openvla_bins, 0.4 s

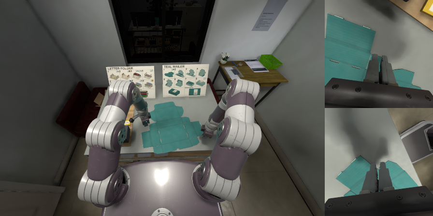R 302 200 841, 0 61 79, -32 75 -58, 9. L -127 122 894, 0 61 80, -38 -74 56, 9. Base. Camera 864, 0 -60 -80

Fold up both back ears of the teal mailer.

126 147 156 127 128 128 0 128 148 155 129 128 129 0 128 128 128
